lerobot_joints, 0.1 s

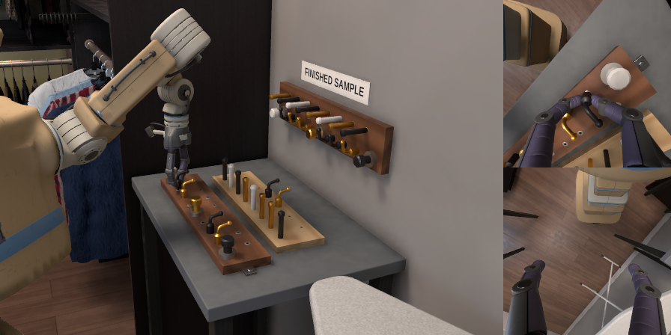R joints 161 5 -117 89 -77 68 75, 324 -123 1105, 0 0 -100, 0 100 0, 126, tips 0 -74 146, 0 74 147. L joints 143 27 69 129 57 30 25, 43 558 906, 1 -3 -100, -31 95 -4, 10, tips 0 12 144, 0 -14 146. Torso joints 381. Base. Camera 919 -323 1423, -55 75 -36, 81 59 1
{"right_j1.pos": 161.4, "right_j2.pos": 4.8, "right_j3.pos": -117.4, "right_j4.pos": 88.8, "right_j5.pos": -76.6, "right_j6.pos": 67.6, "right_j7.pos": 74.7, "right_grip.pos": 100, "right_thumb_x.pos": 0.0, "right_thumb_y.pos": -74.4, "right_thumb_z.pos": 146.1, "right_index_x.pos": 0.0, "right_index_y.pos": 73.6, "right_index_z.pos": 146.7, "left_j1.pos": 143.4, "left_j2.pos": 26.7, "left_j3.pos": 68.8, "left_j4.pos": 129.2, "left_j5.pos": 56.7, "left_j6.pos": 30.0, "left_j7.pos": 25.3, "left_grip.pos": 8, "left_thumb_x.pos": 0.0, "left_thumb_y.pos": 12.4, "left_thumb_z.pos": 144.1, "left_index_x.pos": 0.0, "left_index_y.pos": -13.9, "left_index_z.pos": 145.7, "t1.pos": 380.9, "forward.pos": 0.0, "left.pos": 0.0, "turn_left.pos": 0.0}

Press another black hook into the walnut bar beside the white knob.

{"right_j1.pos": 161.4, "right_j2.pos": 4.8, "right_j3.pos": -117.5, "right_j4.pos": 88.8, "right_j5.pos": -76.6, "right_j6.pos": 67.6, "right_j7.pos": 74.7, "right_grip.pos": 100, "right_thumb_x.pos": 0.0, "right_thumb_y.pos": -74.4, "right_thumb_z.pos": 146.1, "right_index_x.pos": 0.0, "right_index_y.pos": 73.6, "right_index_z.pos": 146.8, "left_j1.pos": 143.3, "left_j2.pos": 26.8, "left_j3.pos": 69.0, "left_j4.pos": 129.4, "left_j5.pos": 56.6, "left_j6.pos": 29.8, "left_j7.pos": 25.2, "left_grip.pos": 0, "left_thumb_x.pos": 0.0, "left_thumb_y.pos": -23.6, "left_thumb_z.pos": 119.1, "left_index_x.pos": 0.0, "left_index_y.pos": 39.1, "left_index_z.pos": 98.7, "t1.pos": 380.9, "forward.pos": 0.0, "left.pos": 0.0, "turn_left.pos": 0.0}
